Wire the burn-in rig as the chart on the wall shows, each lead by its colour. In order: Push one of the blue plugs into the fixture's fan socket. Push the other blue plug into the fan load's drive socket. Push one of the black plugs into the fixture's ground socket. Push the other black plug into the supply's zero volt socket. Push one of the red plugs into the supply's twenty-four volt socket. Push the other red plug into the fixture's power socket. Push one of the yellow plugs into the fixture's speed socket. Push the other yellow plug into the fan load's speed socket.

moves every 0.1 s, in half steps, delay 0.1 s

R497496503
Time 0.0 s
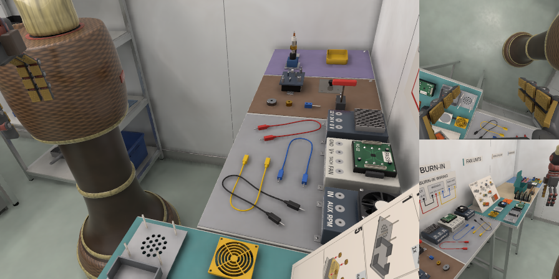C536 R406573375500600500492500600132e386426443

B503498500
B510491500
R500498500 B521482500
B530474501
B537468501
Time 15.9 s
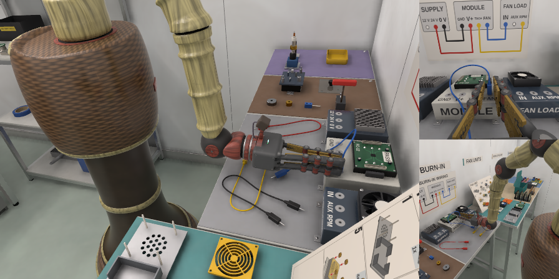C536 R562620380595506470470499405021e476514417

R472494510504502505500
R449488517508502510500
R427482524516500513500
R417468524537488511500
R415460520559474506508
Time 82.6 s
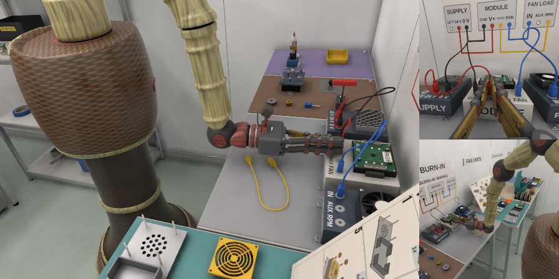C536 R567620396598505478479498402011e478515425

hold
R496494502
hold
hold
hold
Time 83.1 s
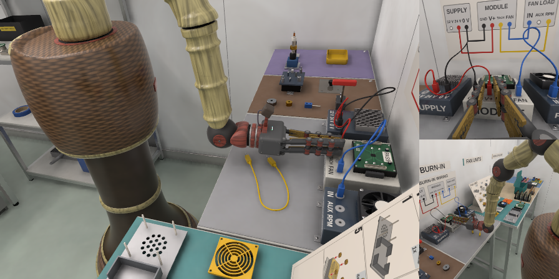C536 R567620396598506479479499402021e478514425

hold
R487496505501502502500
R471494508502502506500
R443486515505502513500
R423478517502498516500
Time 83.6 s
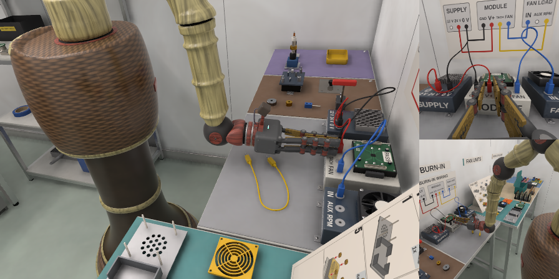C536 R562619398597510478478499403021e477510425

R411468520476478525500
R414464516445456529508
R434462508423440523500
R450472505416432516500
R467478503411428509500
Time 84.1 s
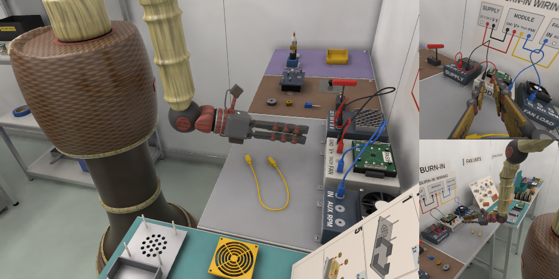C536 R543612401597526503515454412021e462492414

R474480504410426503500
R478482505410426498500
R482482503411426494500
R483482501412424491500
R484484502414422490500
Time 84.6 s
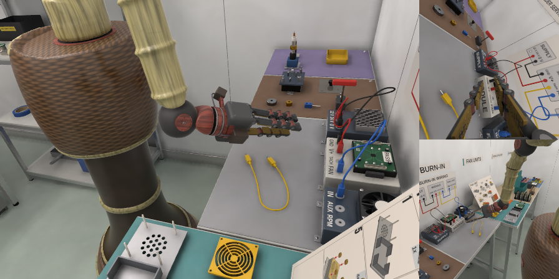C536 R538609402584541536547412490029e455484409

R486486504416422490500
R489488505418420486500
R489488505420418485500
R489488505423416486500
R490488506426412488500
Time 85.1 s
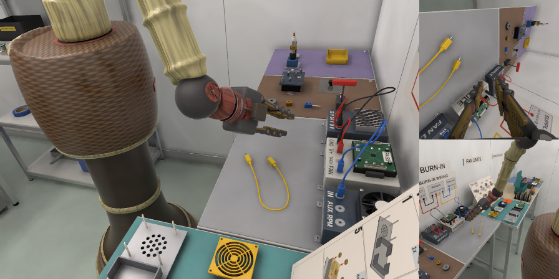C536 R535607403559564549514432572029e456476414

R490490508427410487500
R491492510432408487500
R491494510436404487500
R490494513440402490500
R488498514442400491500
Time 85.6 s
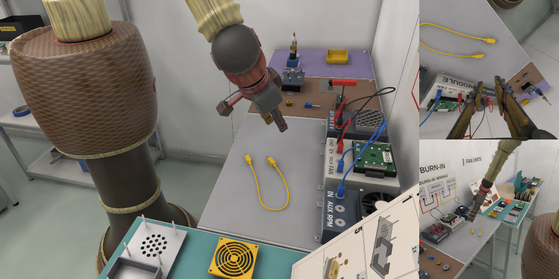C536 R533606405529587541442482580029e460468424

R488500514448398494500
R486502514453396496500
R489506515455396497500
R487510516459396500500
R487516516467406503500
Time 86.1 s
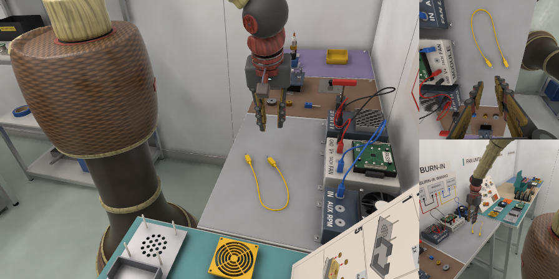C536 R530608408506598517400505506029e465464436

R488520514476422504500
R491524510486452504500
R492524508495476504500
R495514504499492503500
R496504502
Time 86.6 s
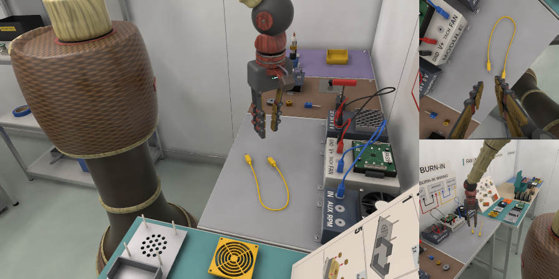C536 R529614410498600507406500467029e468466439

hold
hold
hold
R510528472
R520558444
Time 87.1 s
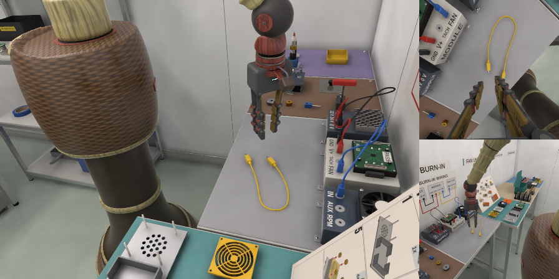C536 R529615409498600506406501467029e469468438

R518574445
R513562464
R504548488
R498534501
R496522506
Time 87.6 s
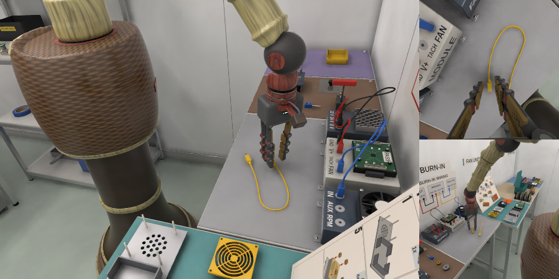C536 R533631400498600507406500467029e475482431

R495516504497498499482
R498508501
hold
hold
hold
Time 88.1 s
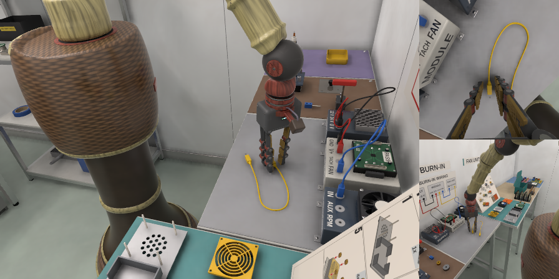C536 R533633400498600506406500466027e476484431

hold
hold
hold
hold
R499502503
R497504503
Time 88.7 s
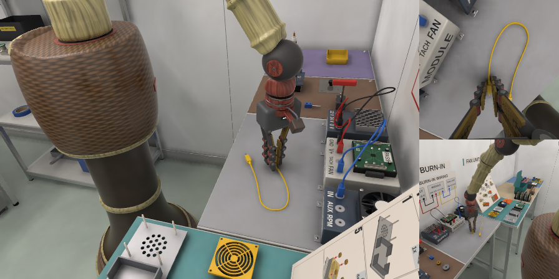C536 R532633400498600506406500466012e476484431

R497506503
R497502503500500500494
R496500502500500500494
R496496502500500500488
hold
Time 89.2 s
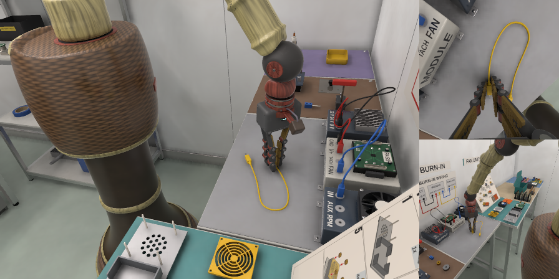C536 R533634401498600506406500466012e476484431

hold
hold
hold
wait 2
R499484503
R501468502499500498500
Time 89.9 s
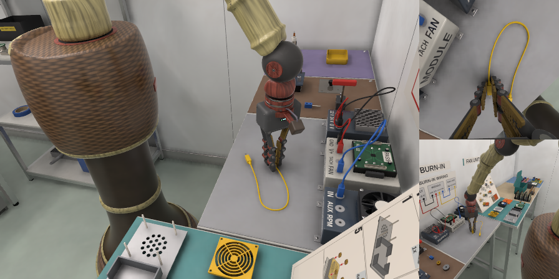C536 R532634401498600506406500466011e476484431

R504440500497500497500e488468512
R508420499491498499500e482458525
R521404498473488509500
R532406498453482522500
R540420498435478527500
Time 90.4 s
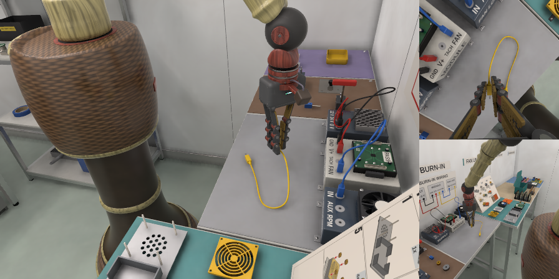C536 R536615400494599489409490460011e474472440

R540442498424478525500
R536460498416476517500
R533468497412472506500
R528476495413466493500
R527480493417460482500
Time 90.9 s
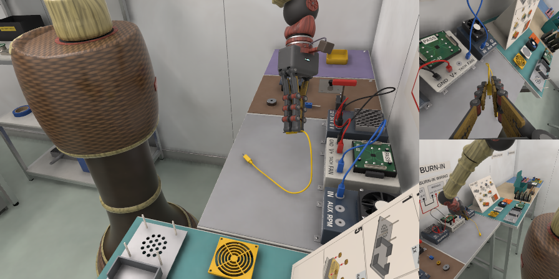C536 R546605399492568427420452464011e480480462

R527486491429454471500
R528490489442450464500
R528496484461446453500
R529500481478444446500
R532506478496444439500
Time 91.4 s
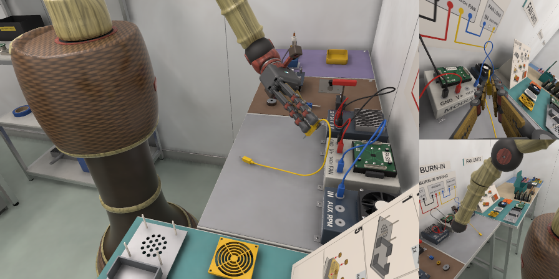C536 R553603395542525413422461451011e470496464

R536514477511446437500
R543528478516454446500
R547544478515466457500
R537546485509482475500
R521536493504492488500
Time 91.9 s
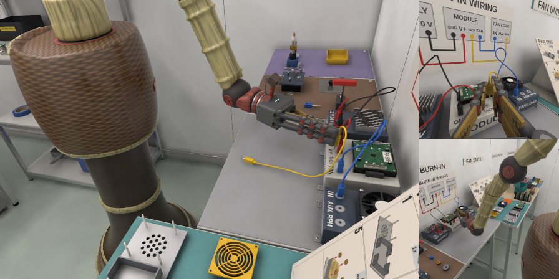C536 R564611390574507434434497425011e468512452

R506516500
hold
hold
hold
R498498501
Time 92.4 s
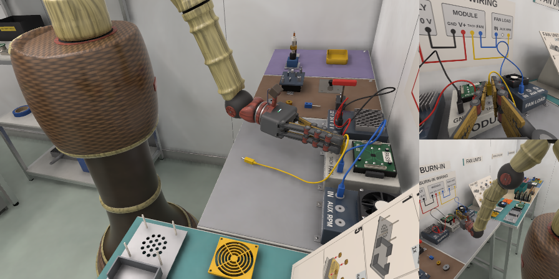C536 R565613389575506434434499425011e469515451

hold
hold
R499502503
R500510504e516514498
R500514504e522516495
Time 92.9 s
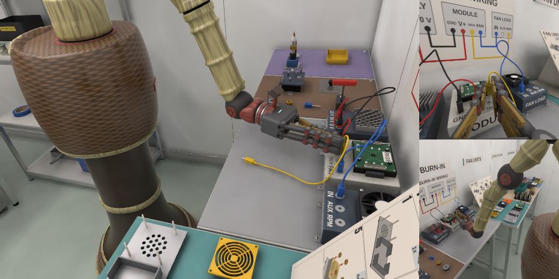C536 R565615389575506434434499425011e470517451

R497514503e524512495
R496510502e519510494
R494510502e517508495
Re512506497
hold
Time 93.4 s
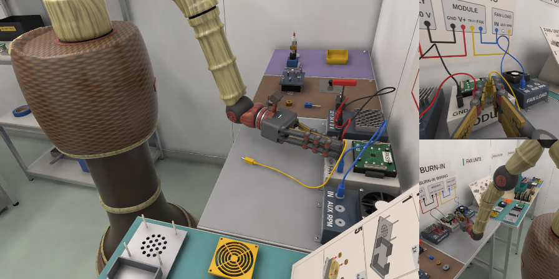C536 R565618390575505434434499425011e474518449

hold
R496508502
R496514502
R494522502502500504500
R493528503
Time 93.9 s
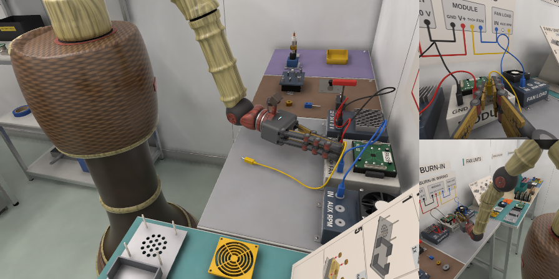C536 R565619390575505434434499425011e474520449

R491528504504500505500
hold
R494508502504500505500
R496496502503498503500
R496498502
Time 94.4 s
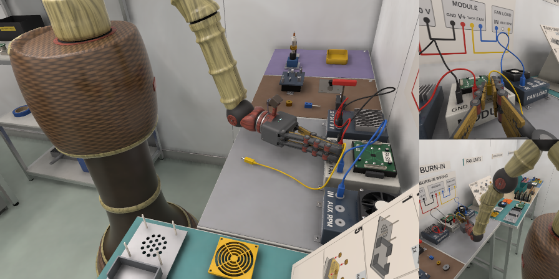C536 R565620390575505434434498425011e474520449

R494506502
R494508502
hold
hold
R496502502
R498496501501500502510
